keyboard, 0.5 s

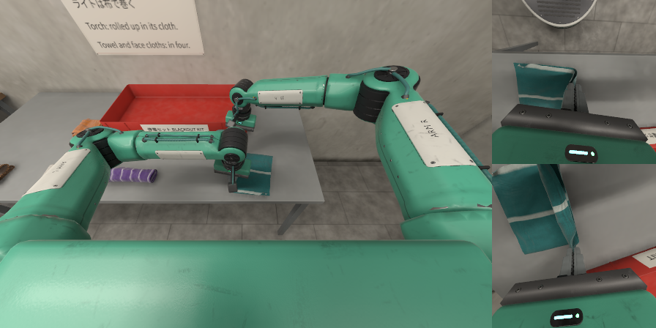R -27 520 490, -8 100 -6, -98 -7 19, 3. L -51 528 299, -9 99 8, -98 -10 15, 2. Base. Head 0 55. Camera 626, 0 82 57, 100 0 0

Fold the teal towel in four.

R> d70 f10 s8 i1 q10 j5 L> d65 f7 s8 i1 j3
